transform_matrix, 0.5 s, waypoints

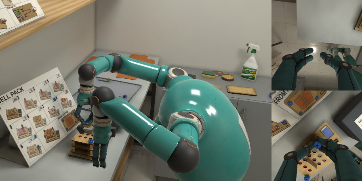R 487 20 102, 2 1 -100, -81 -59 -2, 9, tips 0 -14 146, 12 13 146, -12 12 146. L 360 393 171, 0 0 -100, -8 -100 0, 17, tips 0 18 145, 12 -17 146, -12 -17 147. Base. Camera 229 1321 858, 3 -91 -41, -100 -6 6
right matrix: 0.586 -0.810 0.015 0.487 -0.811 -0.586 0.008 0.020 0.003 -0.017 -1.000 0.102; gripper: 0.009; thumb: 0.000 -0.014 0.146; index: 0.012 0.013 0.146; middle: -0.012 0.012 0.146
left matrix: 0.997 -0.083 0.002 0.360 -0.083 -0.997 -0.004 0.393 0.002 0.004 -1.000 0.171; gripper: 0.017; thumb: 0.000 0.018 0.145; index: 0.012 -0.017 0.146; middle: -0.012 -0.017 0.147
base: 0.000 0.000 0.000

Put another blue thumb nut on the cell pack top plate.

right matrix: -0.502 -0.865 0.016 0.486 -0.865 0.502 0.002 0.017 -0.010 -0.013 -1.000 0.101; gripper: 0.000; thumb: 0.000 -0.001 0.141; index: 0.012 0.005 0.144; middle: -0.012 0.004 0.143
left matrix: 0.997 -0.083 0.002 0.361 -0.083 -0.997 -0.004 0.392 0.003 0.004 -1.000 0.171; gripper: 0.018; middle: -0.012 -0.016 0.147
